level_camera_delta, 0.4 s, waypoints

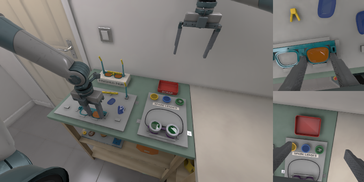R 262 253 534, 0 100 0, 96 0 -30, 128. L -214 502 346, 0 100 0, 96 0 -26, 57. Base. Camera 520, 0 69 72, 100 0 0

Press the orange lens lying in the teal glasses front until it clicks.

R500500500500500500500 L500495499500500500500 B500500500
